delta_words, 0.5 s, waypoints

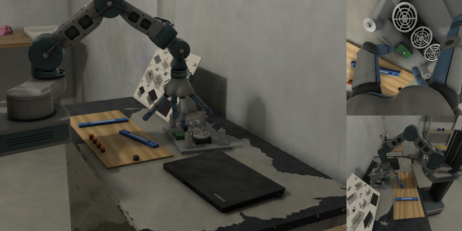R 24 555 1619, 1 100 0, 26 0 -97, 71, tips 0 -46 158, 124 0 138, 0 45 157, -124 0 138. Base. Camera 641, 0 32 95, 100 -1 0

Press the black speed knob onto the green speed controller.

R left 15 up 27 near 19 cw 4 open 1t500500500i500500500m500500500r500500499
